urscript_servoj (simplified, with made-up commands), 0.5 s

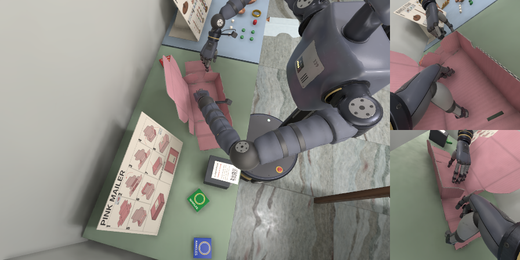R joints 41 77 -72 105 108 -36 -49, 406 -305 37, -8 8 -99, 54 84 3, 43, tips 15 6 121, 15 85 120, 6 44 74, -10 40 66, -21 39 60. L joints 75 17 -111 86 91 -27 -23, 461 -72 15, 2 -3 -100, -5 100 -3, 96, tips 15 12 122, 21 -106 124, 4 -107 125, -12 -107 122, -28 -104 102. Torso joints 694. Base. Camera 546 470 973, -3 -38 -92, -100 6 1
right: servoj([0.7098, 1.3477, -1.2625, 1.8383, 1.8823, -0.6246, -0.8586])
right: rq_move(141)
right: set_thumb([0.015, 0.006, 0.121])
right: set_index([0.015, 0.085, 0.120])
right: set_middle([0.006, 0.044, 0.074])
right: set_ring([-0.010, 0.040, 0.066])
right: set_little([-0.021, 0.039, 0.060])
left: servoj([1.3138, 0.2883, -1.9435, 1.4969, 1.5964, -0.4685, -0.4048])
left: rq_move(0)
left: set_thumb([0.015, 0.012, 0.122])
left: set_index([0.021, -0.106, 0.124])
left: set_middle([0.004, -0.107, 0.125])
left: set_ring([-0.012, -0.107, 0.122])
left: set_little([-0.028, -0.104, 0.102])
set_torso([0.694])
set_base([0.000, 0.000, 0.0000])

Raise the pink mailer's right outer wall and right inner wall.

right: servoj([0.7004, 1.2612, -1.1708, 1.5851, 2.1434, -0.8995, -1.3647])
right: rq_move(194)
right: set_thumb([0.016, 0.023, 0.110])
right: set_index([0.017, 0.071, 0.111])
right: set_middle([0.006, 0.044, 0.073])
right: set_ring([-0.010, 0.040, 0.065])
right: set_little([-0.021, 0.039, 0.059])
left: servoj([1.2889, 0.2755, -1.9546, 1.4640, 1.6064, -0.4773, -0.4230])
left: rq_move(22)
left: set_thumb([0.018, 0.008, 0.123])
left: set_middle([0.004, -0.101, 0.128])
set_torso([0.693])
